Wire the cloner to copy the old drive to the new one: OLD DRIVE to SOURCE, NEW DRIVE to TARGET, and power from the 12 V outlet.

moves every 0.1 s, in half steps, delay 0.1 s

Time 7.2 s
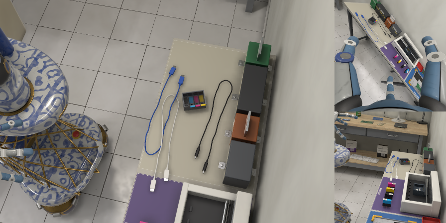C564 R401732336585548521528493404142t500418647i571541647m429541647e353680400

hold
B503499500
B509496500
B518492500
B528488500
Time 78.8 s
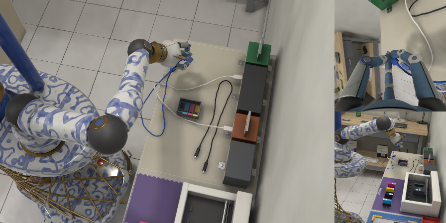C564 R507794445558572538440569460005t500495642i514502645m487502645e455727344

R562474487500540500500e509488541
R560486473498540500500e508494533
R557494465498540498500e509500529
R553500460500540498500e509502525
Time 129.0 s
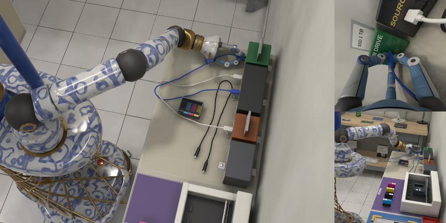C564 R555814454595522477482597519004t500489645i504507643m494508643e464755410

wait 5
Rt500532477i469477465m533476465
Rt500532476i468477464m534476464
R520510486
R522510487
R524510485
R524512485
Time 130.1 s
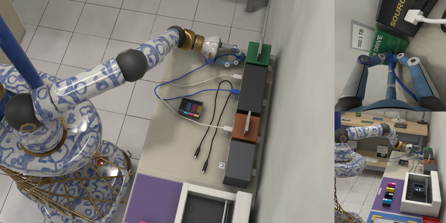C564 R556814454595522477482597519004t500490644i504507643m494509643e464755410

R524512485
R520512488
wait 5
R513510490t500528481i472478471m529478471
R507508493t500523487i477481479m524481479
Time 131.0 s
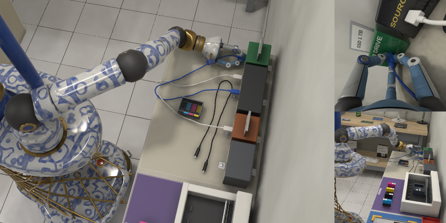C564 R557814453595522477482597519004t500490644i504508643m494509643e464756410

R503506494t500517491i483485486m518484486
R499504496t500512495i490489492m512488492
R496504498t500509496i495492495m507491495
R494502497t500507497i497493497m505492496
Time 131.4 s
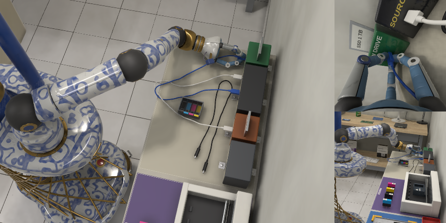C564 R556814453595522477482597519005t500488645i505508644m493509645e464755410

Rt500506498i498494498m504494497
Rt500506498i499495499m503495498
Rt500506498i500496499m502495498
Rt500506498
hold
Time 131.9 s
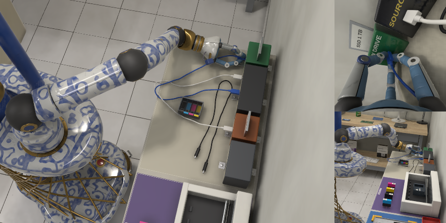C564 R555814454595523477481596519008t500486647i506507645m491508646e464755410

Rt500506498i500496499m502496498
hold
Rm502496499
Rt500505498i500497499
Rt500501498i504499500m498498499
Rt500494499i510502501m492502500
Rt500490499i514505501m488504500
Rt500490500i513505501m489505501
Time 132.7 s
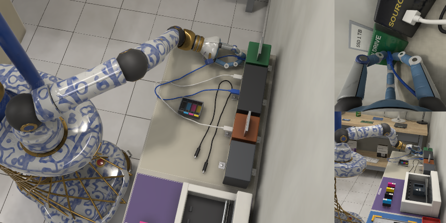C564 R555815453595523477481596519015t500483646i512508646m487508646e464755410

Ri508504501
hold
hold
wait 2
R498500500
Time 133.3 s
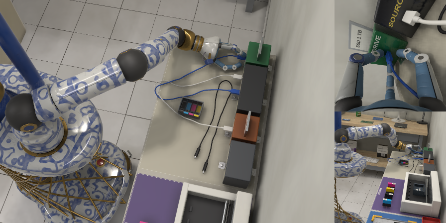C564 R555815453595523477481596519034t500475646i522512647m478512647e464755410

R496500501t500499501
R494498501
R496492501
R496484500t500501500
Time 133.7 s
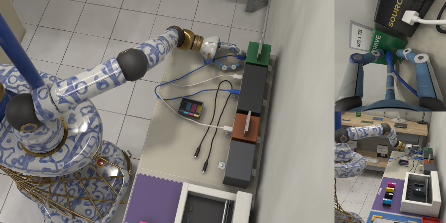C564 R554814454595523477481596519035t500474647i522512647m478513647e464754410

R494466499
R490450499e500462486
R485436494502506500500e498458486
R480432485504514502500t500504500i498499500m502499500e495456489
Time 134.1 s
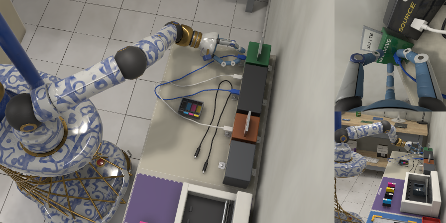C564 R553806454594523477481596519034t500475647i522512647m478513647e464749408

R475436475505524505500t500503499i497498499m503499499
R472444464507532507500t500504498i495497498m505497498
R469456456509536509500t500501500i499500500m500499500
R466462447509538509500t500503499i497498499m503498499
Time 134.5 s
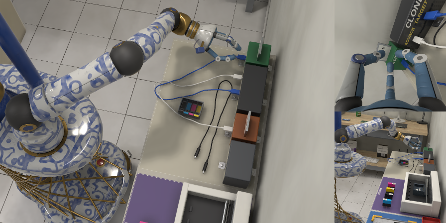C564 R547794447588528462482595527027t500479646i518511646m482511645e462740406

R465470441509538509500e499484488
R465478437507538509500t500500501i500500501m500501500e502488482
R468484434507538509500t500501500i498499500m502499500e502490482
R468488436509538507500t500498501i501501501m499501501
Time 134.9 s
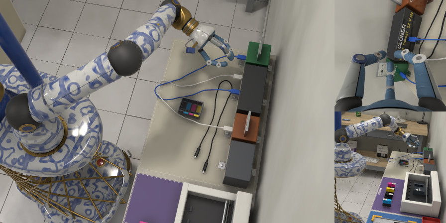C564 R539789435574536443484591537024t500480646i517510646m483510645e462735404

R468492434509538507500m499500501e497482488
R470496432509538509500e491472493
R470498430509538509500e488470497
R470502430509538509500e491476495
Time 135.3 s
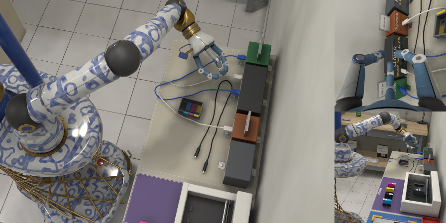C564 R532788421555544429489588547026t500479647i518510646m482510646e461731400

R472506430509538509500e495482489
R474510430509538509500e497486488
R474514430509538509500
R474516432509538509500e504498480
